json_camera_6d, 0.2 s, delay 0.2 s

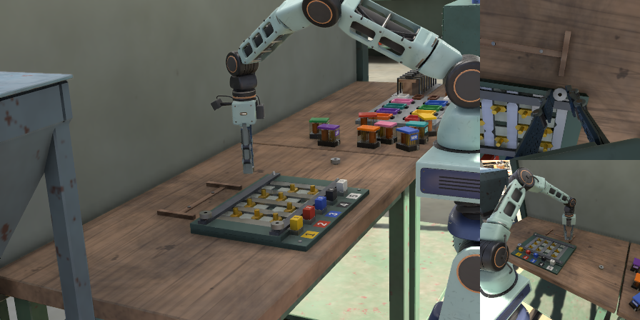R 23 11 2006, 6 96 29, 9 -29 95, 29. Base. Camera 1539, -6 -96 -28
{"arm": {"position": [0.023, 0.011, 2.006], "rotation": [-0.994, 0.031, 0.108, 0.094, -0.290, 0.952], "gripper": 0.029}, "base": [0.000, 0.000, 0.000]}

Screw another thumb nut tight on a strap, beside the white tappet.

{"arm": {"position": [0.055, 0.001, 2.017], "rotation": [-0.832, 0.210, -0.513, -0.551, -0.201, 0.810], "gripper": 0.000}, "base": [0.000, 0.000, 0.000]}
